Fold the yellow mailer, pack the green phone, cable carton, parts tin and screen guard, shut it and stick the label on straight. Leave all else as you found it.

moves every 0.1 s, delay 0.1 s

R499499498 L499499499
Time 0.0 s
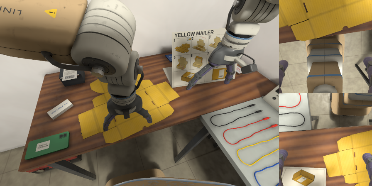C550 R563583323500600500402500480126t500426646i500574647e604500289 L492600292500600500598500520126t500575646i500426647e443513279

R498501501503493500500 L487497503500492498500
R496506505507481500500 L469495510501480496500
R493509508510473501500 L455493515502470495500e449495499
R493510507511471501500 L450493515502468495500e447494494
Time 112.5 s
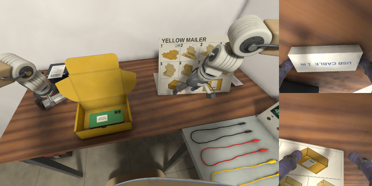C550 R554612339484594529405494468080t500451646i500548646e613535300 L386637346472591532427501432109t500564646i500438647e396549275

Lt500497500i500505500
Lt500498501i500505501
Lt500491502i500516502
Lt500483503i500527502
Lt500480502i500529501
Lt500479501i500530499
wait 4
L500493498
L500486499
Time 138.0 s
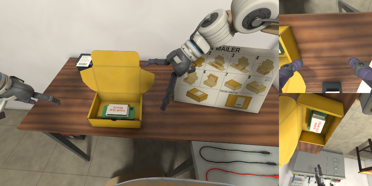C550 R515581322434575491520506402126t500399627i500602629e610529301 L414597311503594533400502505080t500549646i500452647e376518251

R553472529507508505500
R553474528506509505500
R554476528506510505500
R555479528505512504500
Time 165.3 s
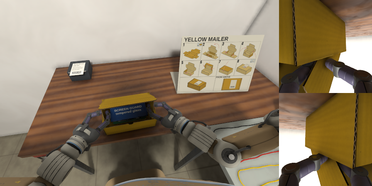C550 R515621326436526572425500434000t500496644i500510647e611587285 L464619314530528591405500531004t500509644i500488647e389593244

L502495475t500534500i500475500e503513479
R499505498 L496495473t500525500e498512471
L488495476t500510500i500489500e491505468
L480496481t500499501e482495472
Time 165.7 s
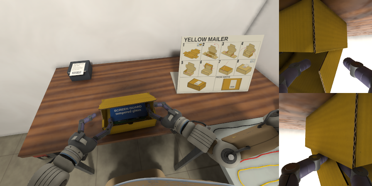C550 R515621326436526573425499434000t500496644i500509647e610588285 L463617305531528591405500532058t500540645i500465647e389597237

L476495486e477485479
L475491490
Rt500510496 L474484499504501501500
L474474519512503503500
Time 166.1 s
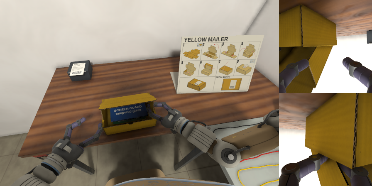C550 R515621326436526573425500434000t500496644i500509647e611588285 L453614300531527591405500532058t500538646i500463647e381593227

L476466536519508504500
L480460543520514505500
Ri500471482 L488458543517520507500
L500459542511526508500
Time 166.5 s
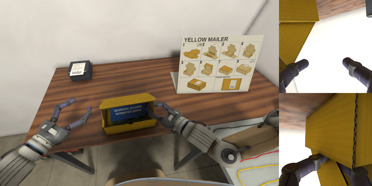C550 R515621326436526573425500434000t500496644i500509647e611588285 L445600314542507590411484543058t500538646i500463647e370577229

L514463537503529509500
R499505498 L528469529496530511500e500459535
L541475521490529513500
L552479514486527515500
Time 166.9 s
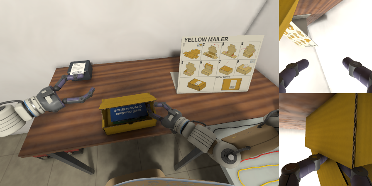C550 R516621326437526573425500434000t500496644i500509647e611588285 L453586328573512567437473573058t500538646i500463647e367560238

L559483507484524517500
Rt500509497i500470481 L562487500483520519500
L565491495481516521500
L565495491481511522500e564451552
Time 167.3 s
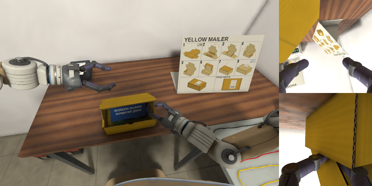C550 R515621325437526573425500434000t500496644i500509647e611588284 L477581329584542535470482594058t500538646i500463647e378545261

L560498488482506522500
L549500487486502519500
L534501488490500513500
L516500492495499507500
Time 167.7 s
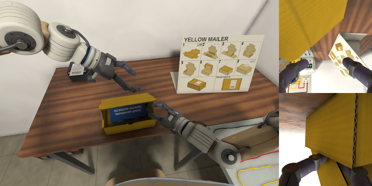C550 R515621325436526573425499434000t500496644i500509647e610588284 L499582325571569515481498598058t500538646i500463647e403528278

hold
hold
hold
hold
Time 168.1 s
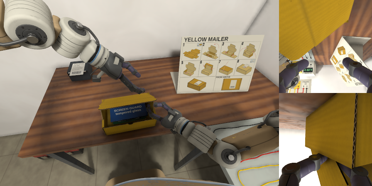C550 R515621325436526573425500434000t500496644i500509647e610588284 L502582324568572514480500598058t500538646i500463647e409525280

Rt500508497i500469480 L503505490506499502500
Rt500514494i500461471 L505511481511499504500
Rt500515493i500460469 L505512479511499504500
Rt500516492i500459468 L503510482508499504500
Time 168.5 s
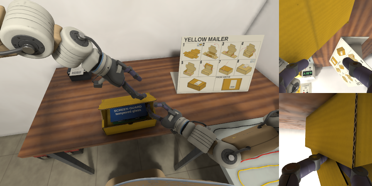C550 R515621325436526573425500434000t500496644i500509647e610588284 L503585319565573521479490597058t500538646i500463647e408525280

Ri500460469 L502510485507499505500
L502511487508500506500
L502514488510500506500
L501517490510499506500
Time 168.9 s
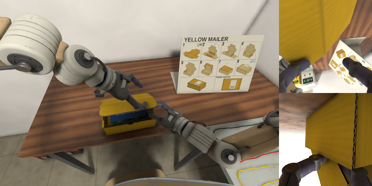C550 R515621325436526573425500434000t500496644i500509647e610588284 L504589314560574530479478595055t500538646i500466646e410524280

L501519494511499506500i500495501e517501505
L500520498511499507500i500494501
Rt500515493i500460468 L499518502511499507500i500493501
L498518505510499506500i500493501
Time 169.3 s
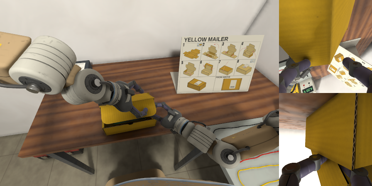C550 R515621325436526573425500434000t500496644i500509647e610588284 L505596313553573542480462590055t500538646i500466646e415524282

L497516509506499504500i500492501
L496513512502499503500t500496500i500500501
L497510510t500493499i500511499
L498507507499499500500t500486497i500525495
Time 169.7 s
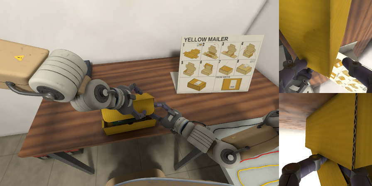C550 R515621325436526573425500434000t500496644i500509647e610588284 L504602317549573547481456588059t500536646i500461647e419527284

L498505506497499499500t500491498i500520496
L497504507495499499500t500501500i500509499
L497503507494500499500i500502500
Rt500514493i500459467 L497502505494500499500
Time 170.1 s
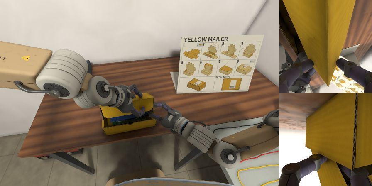C550 R515621325436526573425499434000t500496644i500509647e610588285 L503605319549575543480461590039t500528645i500472645e418529284

L498501503496500499500
hold
hold
hold
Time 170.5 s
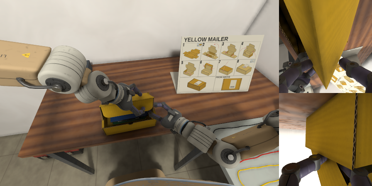C550 R515621325436526573425500434000t500496644i500509647e610588284 L503606319550577539480466592044t500531645i500471645e417530284

hold
hold
Rt500513494
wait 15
R499500497t500509496i500470480
R499497497t500502499i500492496
R499493496t500499500i500502500
R500490493t500497500i500504500
R502490482t500494500i500506500 Lt500495500i500507500
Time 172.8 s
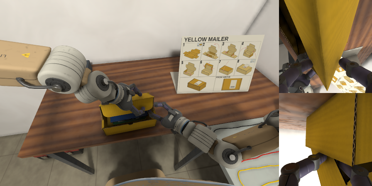C550 R515620325437527572425500434000t500494645i500510648e611587284 L503606319550577539480466592043t500531645i500471645e417530284

R508491471t500486500i500512499
R518493472t500485500i500509499
R528494482i500505499 L499501499501500500500t500495500i500507499
R534495493t500497501i500501500e529475490 L500507495507500501500t500494499i500508498
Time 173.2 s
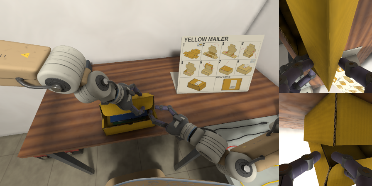C550 R520617316436528572425500434022t500481645i500519647e615589278 L503605319550577540480466592041t500530646i500472646e417530284

R535495499t500502501e530468492 L501512490513500503500
R536493503e530463490 L501516488516500504500
R533491504 L501516490516500503500t500494498i500509498
R521493503 L501517491516500503500t500493498i500510498e516517505
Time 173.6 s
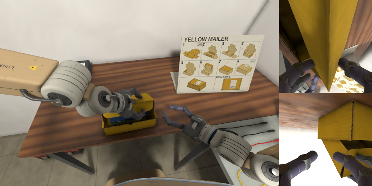C550 R534615315436528572425500434025t500478646i500521647e627576274 L503609317548572551482452586039t500529646i500474646e420533285

L500516491513500503500t500494499i500508499
L500512491502500501500t500498500i500502500
L500507492488500498500t500501500i500498500
L501504492478500495500t500502500i500496500
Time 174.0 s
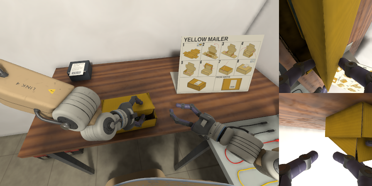C550 R539614316436527572425500434025t500479646i500521647e631570272 L504615315546565561483439578038t500530646i500475646e424539286

L501503492473500494500t500499500i500500499
L501504492473500494500t500499500i500500499
L501505493476500495500t500504500i500494500
L500506493482500496500t500504500i500492501
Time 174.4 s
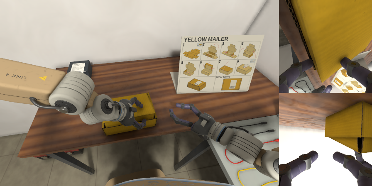C550 R540614316436527572425500434025t500479646i500521647e631570272 L505617312550576541480465591046t500534646i500471646e419539285

L500506494486501497500t500504500
L500507496489501498500
L499506498492500498500
L499504499495500499500t500498500i500499500
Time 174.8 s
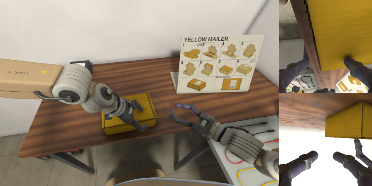C550 R540614316436527572425500434025t500479646i500521647e632570271 L505620309555581520479491597060t500541646i500464647e417541285

L499500498
L499493498t500497500
L499484498t500496500e500486499
Re500499501 L499476500t500497500
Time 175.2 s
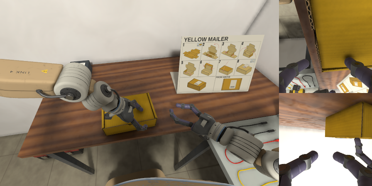C550 R540614316436527572425500434025t500479646i500521647e631570271 L505620309555582516479495598060t500540646i500463647e416541285

L500475499
L500483499
L499495498
hold
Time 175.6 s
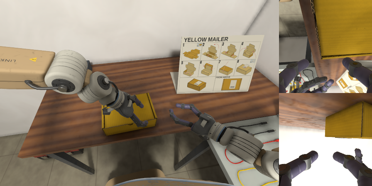C550 R540614316436527572425500434025t500479646i500521647e631570272 L505612309555582516479495598057t500537646i500463647e416534284

hold
hold
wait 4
R502510510491492497500t500505500i500495500 L486496517505498498500t500488500i500512500
R506521522482485493500 L473493536510496496500
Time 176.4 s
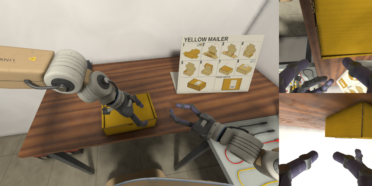C550 R539614316435528571426499433025t500479646i500520647e631570271 L505612309555582516479495598057t500537646i500464647e416534284

R510517527478485487500t500505500i500495500 L465493545513495495500t500488500i500512500
R510504523478486482500t500506498i500491497 L464494542513495496500t500497499i500505499
R510493515478488479500t500503499i500496499 L462494539514495497500t500498500i500502500
R512489508478490475500t500499500i500500501 L459495540516495497500t500495499i500507498
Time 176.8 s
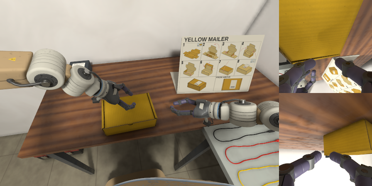C550 R542620325431557545441490420010t500486645i500513646e636554273 L491609328558574534471479594032t500525646i500476646e405537280

R513488502479494473500t500498501i500503501 L456497538517495498500t500485495i500521493
R516487500479498472500i500502501 L452498538518495499500t500499500i500501500
R518487498480504472500 L451500535519495500500t500492498i500511497e476515485
R519486497482508472500e458467544 L451502532520494501500t500506503i500492504e478516485
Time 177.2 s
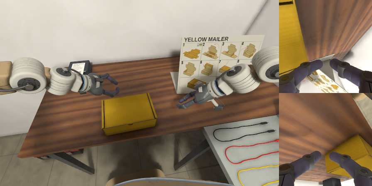C550 R549617326454587520442487420012t500485646i500514647e629544285 L473608344556562554465459584015t500517644i500486644e393542274

R518486496486510474500e457466537 L449504529521494503500
R513487496490510479500e463469527 L448506526522493505500
R508492497494507487500e475480516 L447509524523492508500i500496501
L446512522524491511500
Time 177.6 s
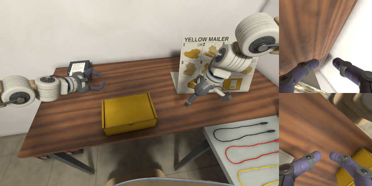C550 R556612324485599507429494430013t500485646i500514647e616532298 L452610357548546575462434565023t500521646i500481647e386549268

L447514519524490514500
R500498499500500499500 L448517515523489517500
R500498499 L449519511521489520500
L452519508519488522500
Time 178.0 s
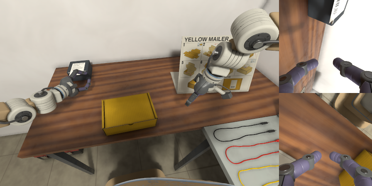C550 R557612325488599506427496431013t500485646i500514647e612529300 L429616365528528592473411536025t500521646i500480647e384561264

L461516504515489520500
L472511501511492517500
L484506500507495511500
hold
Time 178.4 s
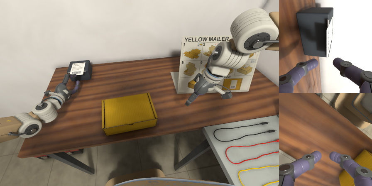C550 R557612325488599506427496431013t500485646i500514647e612529300 L413622367511515598496401516025t500521646i500480647e388571263

hold
L501499499
hold
L500498503
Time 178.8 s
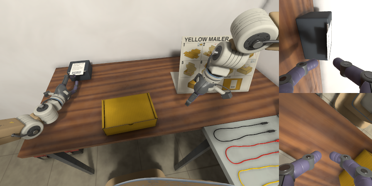C550 R557612325488599506427496431013t500485646i500514647e612529300 L412623368509514599497401514025t500521646i500480647e389573263

L499498510500499500500
L498498514
L497498515
L497498515
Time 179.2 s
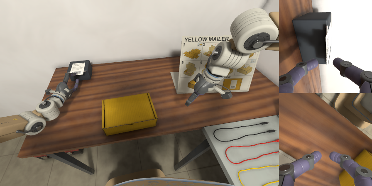C550 R557612325488599506427496431013t500485646i500514647e612529300 L412623372508514599497401514025t500521646i500480647e391574264

R500499498 L497498514
L498498510
hold
hold
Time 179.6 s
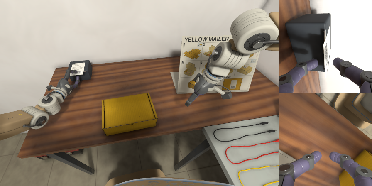C550 R557612324488599506428496431013t500485646i500514647e612529300 L410623378508514599497401514025t500521646i500480647e396576267

Lt500497500i500503500
Lt500495500i500506500
Lt500495500
Lt500495500i500506500
Lt500495500i500506500
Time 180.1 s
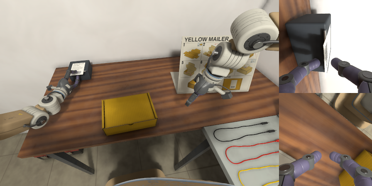C550 R557612324488599506427496431013t500485646i500514647e612529300 L410623378508514599497401514016t500517646i500484647e396576267

Lt500495500i500506500
Lt500495500i500506500
Lt500495500i500506500
Lt500495500i500506500
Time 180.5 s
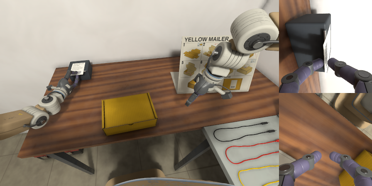C550 R557612324488599506427496431013t500485646i500514647e612529300 L411623378508514599497401514004t500511646i500490647e396576267

Lt500499500i500502499
Lt500492496i500512494
Lt500485492i500523487
Lt500479488i500530481
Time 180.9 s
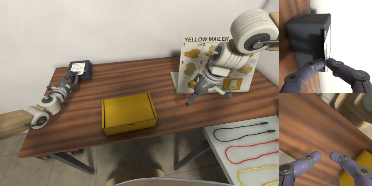C550 R557612324488599506428496431013t500485646i500514647e612529300 L411623378508514599497401514000t500508646i500494647e396576267

hold
hold
L500491496
L501483495
L501476493
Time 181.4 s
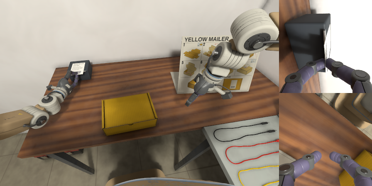C550 R557612324488599506428496431013t500485646i500514647e612529299 L411622378508514599497401514000t500506645i500495646e396575267

L501471492
L501468492
L505468492500501500500
L524468495497505498500
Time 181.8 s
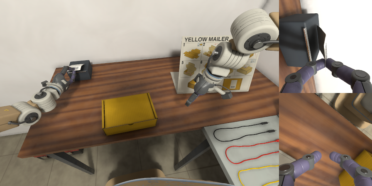C550 R557612324488599506427496431013t500485646i500514647e612529300 L411612375508514599497401514000t500506645i500495646e388567265

L545473498493509495500
L557480494490511494500
L561487487487510494500
L561492480486509495500e508479511
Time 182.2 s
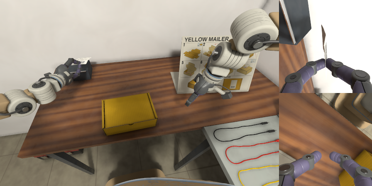C550 R557612324488599506427496431013t500485646i500514647e612529300 L427601374518521596494403523000t500506645i500496646e385557266

L560495476486509497500e511481512
L558496473487508498500e515482514
L555494471488507500500
L555490468489507502500
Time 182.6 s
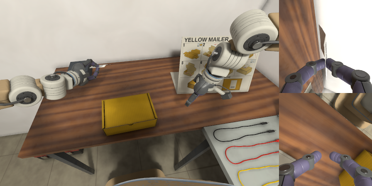C550 R557612324488599506427496431013t500485646i500514647e612530300 L452600365531537587492409542000t500506645i500495646e389550270

L552486468491507504500
L544484473494506506500
L531485480497505506500
L517490489
